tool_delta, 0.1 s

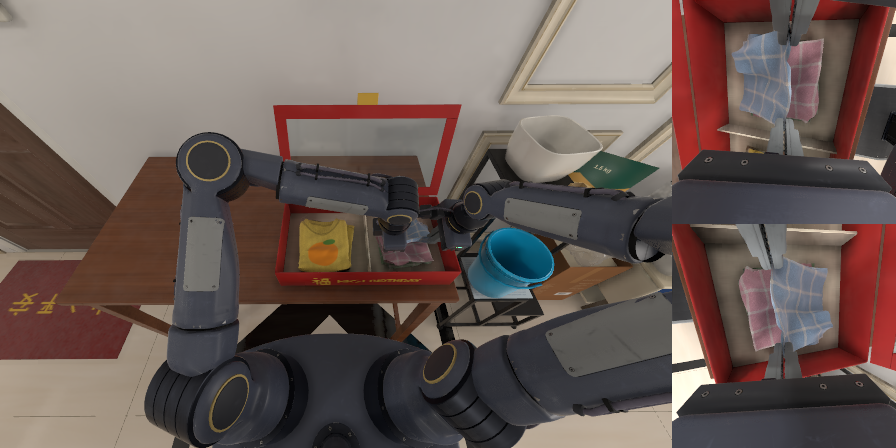R 255 564 357, -12 96 24, 0 -24 97, 3. L 140 562 353, 12 96 24, 0 24 -97, 2. Base. Head 0 54. Camera 650, 0 81 58, 100 0 0

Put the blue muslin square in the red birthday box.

R501500500500500500497 L499500500500500500498 B500500500 E500500
